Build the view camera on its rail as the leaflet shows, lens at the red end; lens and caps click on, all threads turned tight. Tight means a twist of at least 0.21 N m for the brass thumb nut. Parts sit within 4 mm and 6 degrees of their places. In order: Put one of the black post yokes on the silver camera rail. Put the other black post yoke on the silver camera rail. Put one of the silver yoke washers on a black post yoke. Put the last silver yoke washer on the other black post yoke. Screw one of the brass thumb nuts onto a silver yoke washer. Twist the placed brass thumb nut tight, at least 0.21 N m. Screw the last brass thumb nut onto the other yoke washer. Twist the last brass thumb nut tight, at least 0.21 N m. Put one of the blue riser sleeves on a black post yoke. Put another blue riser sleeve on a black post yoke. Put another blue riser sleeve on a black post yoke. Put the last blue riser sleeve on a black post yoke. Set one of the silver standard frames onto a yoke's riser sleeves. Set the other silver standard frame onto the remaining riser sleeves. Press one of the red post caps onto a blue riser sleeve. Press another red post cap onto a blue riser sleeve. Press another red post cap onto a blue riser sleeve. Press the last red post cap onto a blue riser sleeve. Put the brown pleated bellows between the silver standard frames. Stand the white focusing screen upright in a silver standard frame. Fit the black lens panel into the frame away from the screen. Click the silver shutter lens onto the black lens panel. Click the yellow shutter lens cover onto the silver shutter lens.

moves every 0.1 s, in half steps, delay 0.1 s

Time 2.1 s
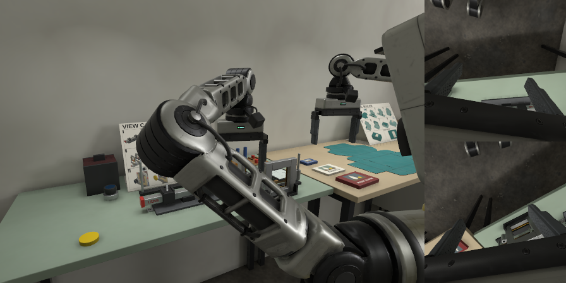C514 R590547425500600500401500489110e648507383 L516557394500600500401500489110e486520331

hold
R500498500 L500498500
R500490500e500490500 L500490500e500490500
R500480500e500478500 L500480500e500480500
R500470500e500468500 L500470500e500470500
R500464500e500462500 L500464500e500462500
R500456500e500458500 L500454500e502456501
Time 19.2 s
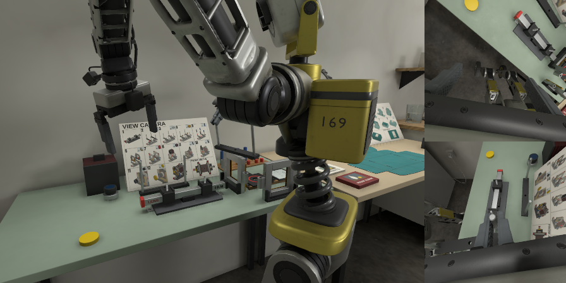C514 R499545491444569453436500577009e603499518 L454536390504597526561478576110e481460314

R405568492489538519500
R433572492491526514500
R466564494493514506500
R488544498497506503500
hold
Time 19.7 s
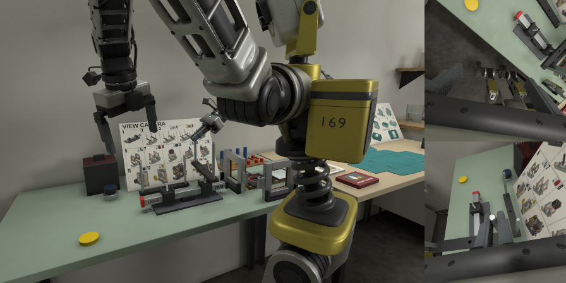C514 R480561490426557466458500591009e588502521 L453536390504597526561478576110e481460314

hold
R501500498
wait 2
R501500498
R501500496
hold
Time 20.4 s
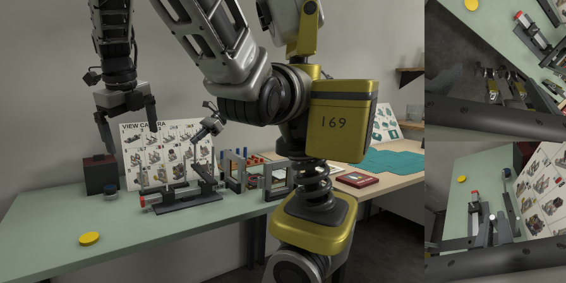C514 R480562490425557466458499591009e587503521 L454536390504597526561477576110e481460314

R501498498498500499500
hold
hold
R503500499499496497500
R503502497500492496500
R503506499499494497500
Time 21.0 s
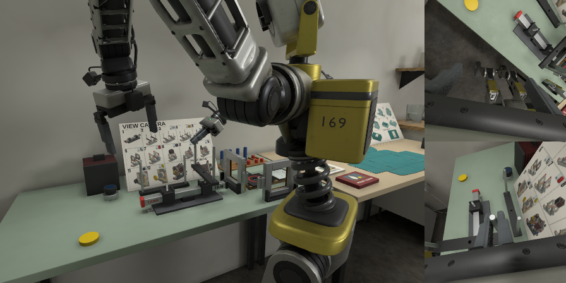C514 R480562489427558464456500590009e587504521 L454536390504597526561477576110e481460314

R501510498
R500508500498500499500
hold
hold
hold
R501512498
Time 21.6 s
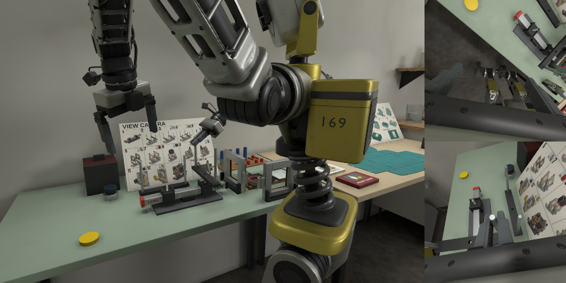C514 R481564489428559463454500589009e587506521 L454536390504597526561477576110e481460314

R501526498
R502528501
R502520501
R501512498
hold
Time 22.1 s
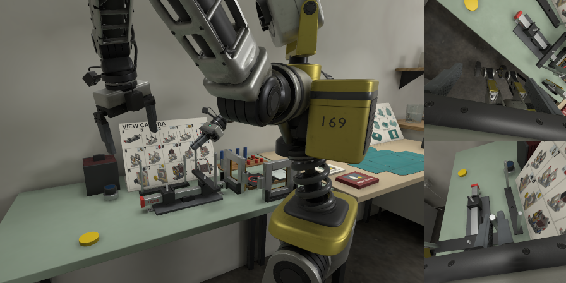C514 R480569490428558463454500589009e586509521 L454536390504597526561477576110e481460314

hold
R503508497
R503506497
R503500497
R503492497
hold
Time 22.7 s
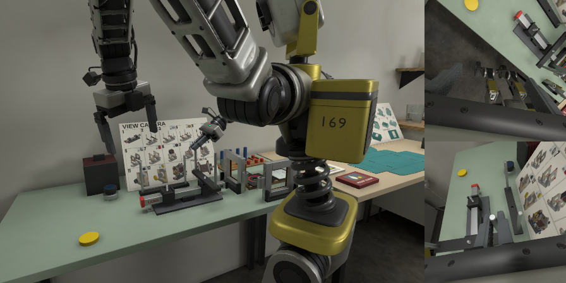C514 R481569489428558463455500589009e586509521 L454536390504597526561477576110e481460314

R500494500
hold
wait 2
R500498500500498500500
hold
hold
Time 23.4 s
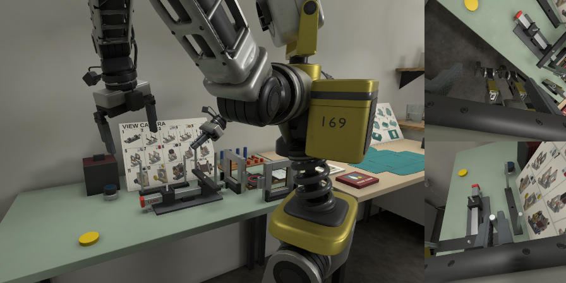C514 R480568489428558463454500589009e586508521 L454536390504597526561477576110e481460314

R500498500
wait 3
R500506500
R500512500
R500510500
hold
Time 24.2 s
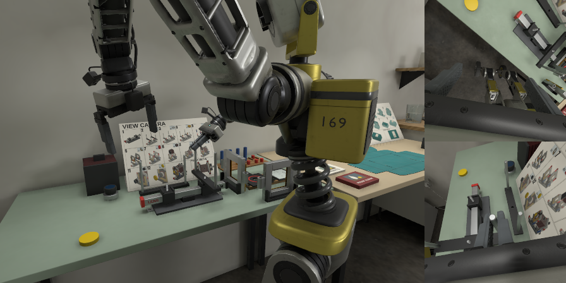C514 R480569490428558462454500589009e586509521 L454536390504597526561477576110e481460314

hold
R501498496
R503492497
R501492498e499488497
R500494500
hold
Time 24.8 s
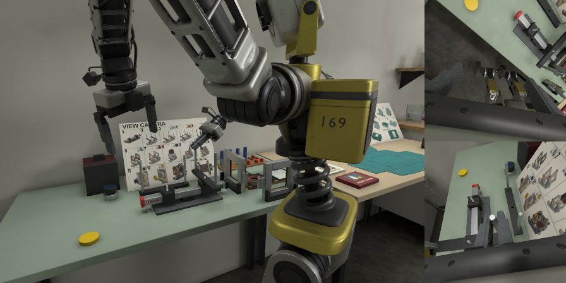C514 R480568489428558463454499589009e586508521 L454536390504597526561477576110e481460314

hold
hold
R502498501
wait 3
R500508500
R500514500
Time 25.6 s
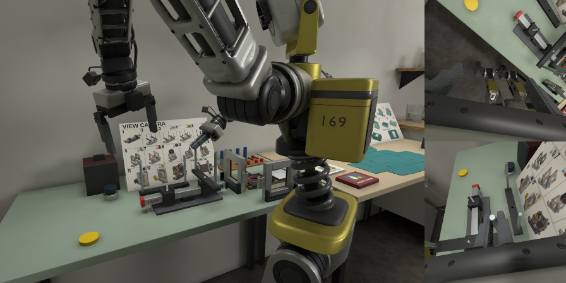C514 R480568489428558463454500589009e586508521 L454536390504597526561477576110e480460314

R502510501
hold
R503508499
hold
R503506499
R503500499
R503492499
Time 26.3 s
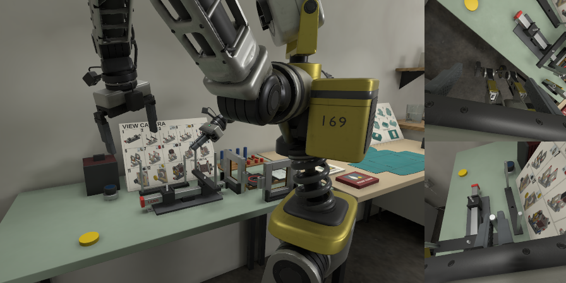C514 R480569490428558462454500589009e586509521 L454536390504597526561477576110e480460314

hold
R500494500
hold
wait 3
R500496500
hold
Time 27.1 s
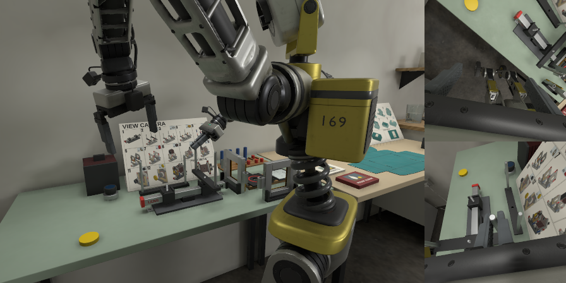C514 R481568489428559462454500589009e586508521 L454536390504597526561477576110e480460314

hold
hold
hold
R497500501500498500500
hold
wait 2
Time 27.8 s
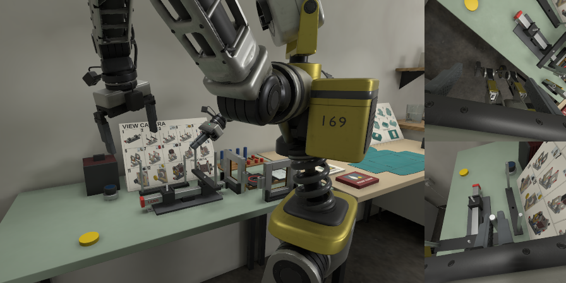C514 R480568489429559462453500588009e585508521 L454536390504597526561477576110e480460314

R500506500
R500514500
R499512502
hold
hold
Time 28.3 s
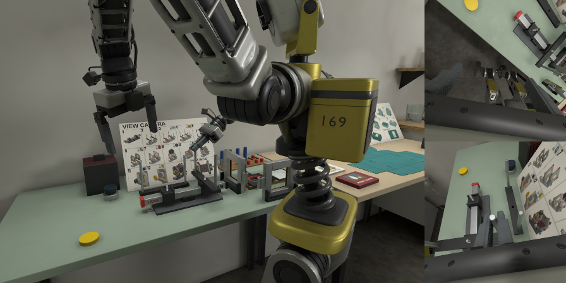C514 R480570489429559462453500588009e585509521 L454536390504597526561477576110e480460314

R499500502502500501540
R499500502502500501540
R502500501500500500540
R503502499500500500528
hold
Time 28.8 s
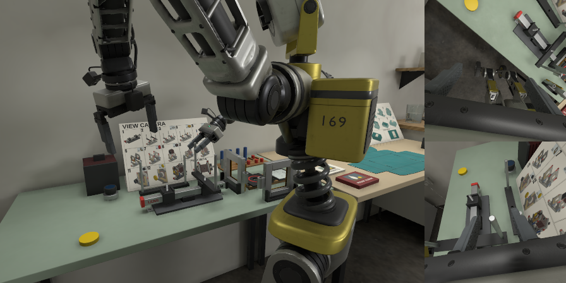C514 R480570490428559462453499588069e585509521 L454536390504597526561477576110e480460314

hold
R504498501
R520484510
R536468518
R532470516498498493500
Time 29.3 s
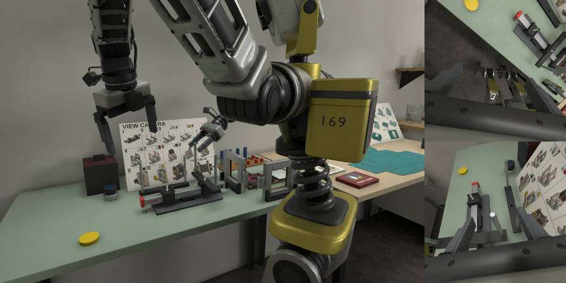C514 R483568491428559462453499588073e587509521 L453536390504597526561477576110e480460314

R514482508497496484500
R483498494499494470500
R457508484504492456500
R444510479513490449500
R445512481520490448500e356440467
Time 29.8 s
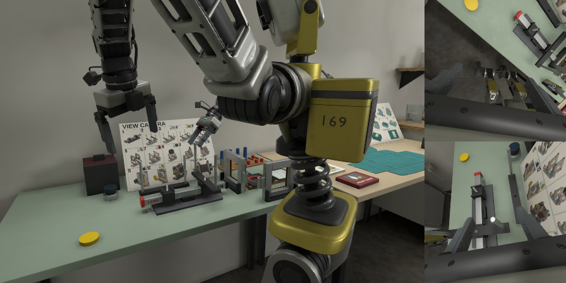C514 R480565490448575459450511586073e581502521 L454536390504597526561478576110e480460314

R449518487526494448500
R453526493532496450500
R456542498537498454500
R460562500537500458500
R464584504537502463500
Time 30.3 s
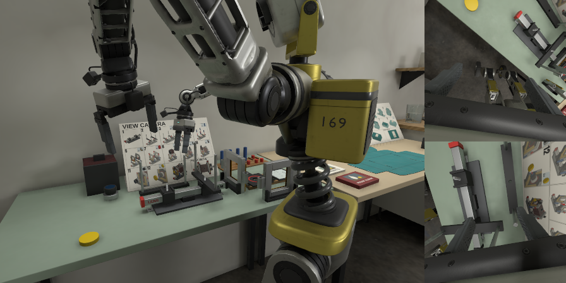C514 R467573488491598482452511587073e543492507 L454536390503597526561478576110e481460314

R468600505535504468500e406584415
R478602502527504478500e437602434 Le498500499
R489596502518502487500
R497560503
hold
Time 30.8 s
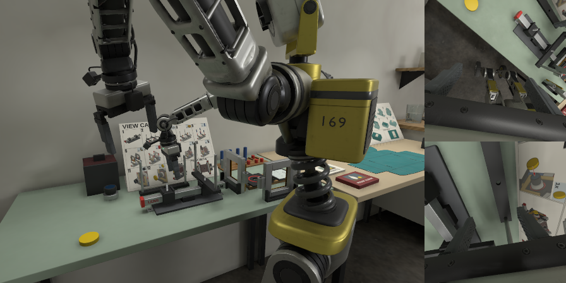C514 R461598489513599506456501590073e521512487 L454536390504597526561478576110e480460314

hold
R500502500
R500506500
R502524501
R503542503500502500500
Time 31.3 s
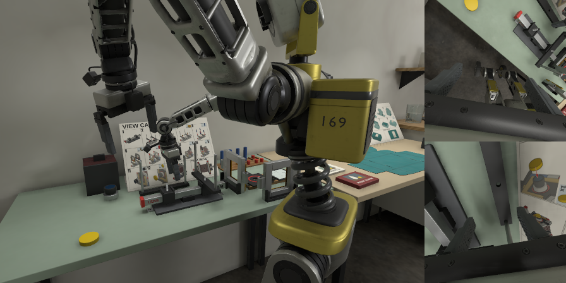C514 R461599489512599506455500589073e520515486 L454536390504597526561477576110e480460314

R502552501
R502550501
R502538501
R501526503502500501500
R500514500e501518496
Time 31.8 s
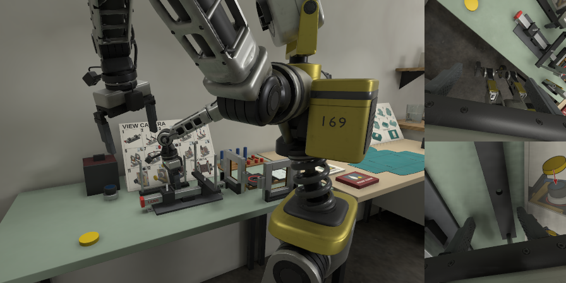C514 R462611490513599506456500590073e520524482 L454536390504597526561477576110e480460314

hold
hold
hold
R500500500500500500460
R500500500500500500460
R500500500500500500460
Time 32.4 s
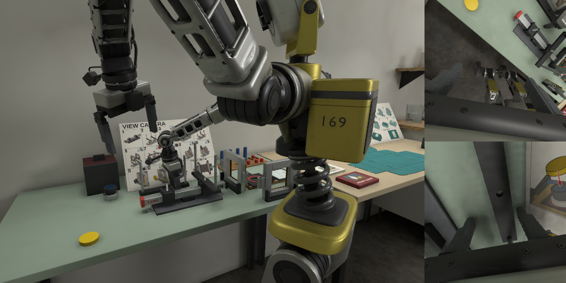C514 R462612490512599507456500590062e520526482 L454536390504597526561477576110e480460314

R501500498500500500466
R500496500
R502474501500498500500
R503444503500492500500
R507414509498476499500
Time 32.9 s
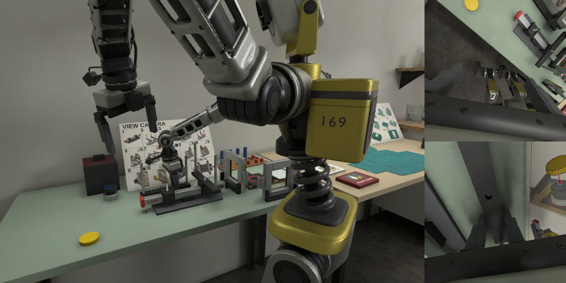C514 R462610490513599507456500590029e520524483 L453536390504597526561477576110e480460314

R513394511496458499500
R512388507496442499500
R512394496496432499500
R507410481496426499500
R500428470496426499500
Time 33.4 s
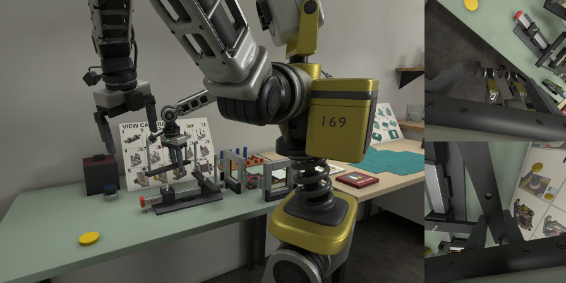C514 R465584491510599510423501563029e526504495 L454536390504597526561477576110e480460314

R493450457498426499500
R484470445497426501500
R474496433499426502500e481494476
R469520424499428502500e472508466
R467548423501436503500
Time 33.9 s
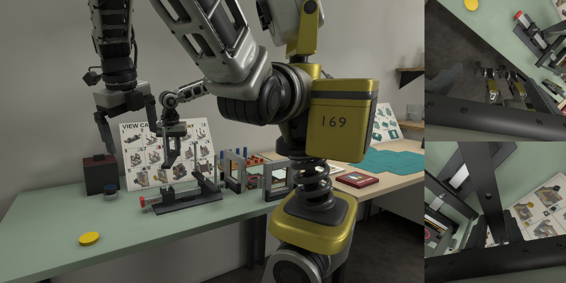C514 R462573478502599512400502498029e526497494 L454536391504597526561477576110e480460314

R466564432500446504500
R476560455500466504500
R489546479499484502500
R496524492
hold
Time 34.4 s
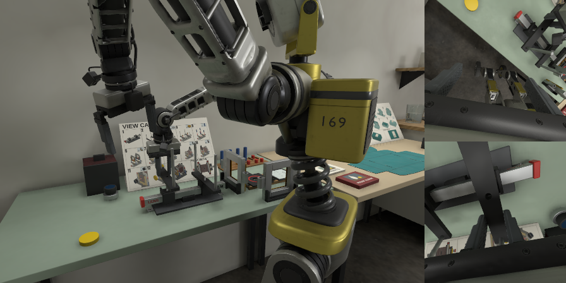C514 R455587464494599513409500458029e519506485 L454536390504597526561477576110e480460314

R500498500
hold
hold
R499502502500500500500
R499506502502498501500
R500510500
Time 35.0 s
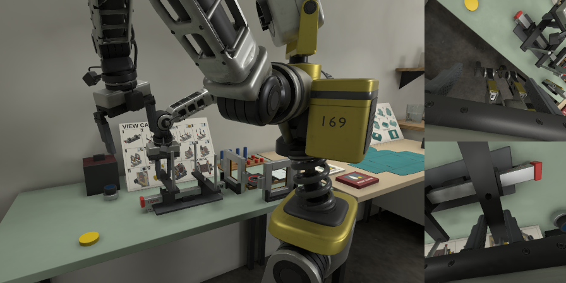C514 R455589464494599513409500458029e519507485 L454536390504597526561477576110e480460314

R501512498500500500500
R500508500
hold
hold
R500512500
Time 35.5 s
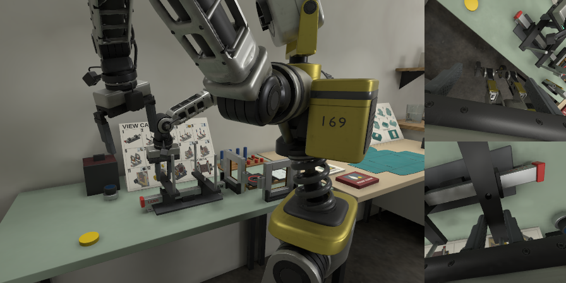C514 R455591464493599513410500457029e519508484 L454536390504597526561477576110e480460314

R500526500
R500528500
R500520500
R500510500
hold
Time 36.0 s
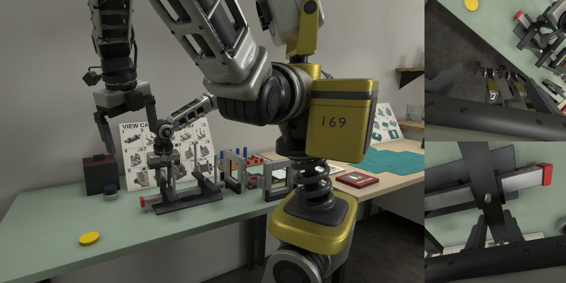C514 R455597464494599513410500457029e518512483 L454536390504597526561477576110e480460314

hold
R500502500500500500516
hold
hold
hold
R503486499
